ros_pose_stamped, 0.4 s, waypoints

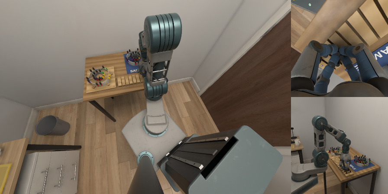R 409 -193 31, -2 -3 -100, 92 -39 -1, 19, tips 0 -18 157, 12 0 157, 0 20 157, -12 0 157. Base. Camera -8 125 651, 37 -27 -89, -59 -81 0
pose: {position: {x: 0.4086, y: -0.1931, z: 0.0308}, orientation: {x: 0.834, y: 0.552, z: -0.017, w: 0.007}}
gripper: {position: 0.0193}
thumb: {thumb_x: 0.0000, thumb_y: -0.0181, thumb_z: 0.1566}
index: {index_x: 0.0120, index_y: 0.0000, index_z: 0.1574}
middle: {middle_x: 0.0000, middle_y: 0.0202, middle_z: 0.1572}
ring: {ring_x: -0.0123, ring_y: 0.0000, ring_z: 0.1574}
base: {forward: 0.0000, left: 0.0000, turn_left: 0.000}

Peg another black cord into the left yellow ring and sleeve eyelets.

pose: {position: {x: 0.4251, y: -0.1663, z: 0.0972}, orientation: {x: 0.782, y: 0.623, z: -0.016, w: 0.013}}
gripper: {position: 0.0029}
thumb: {thumb_x: 0.0000, thumb_y: 0.0084, thumb_z: 0.1402}
index: {index_x: -0.0252, index_y: 0.0000, index_z: 0.1274}
middle: {middle_x: 0.0000, middle_y: -0.0181, middle_z: 0.1296}
ring: {ring_x: 0.0258, ring_y: 0.0000, ring_z: 0.1269}
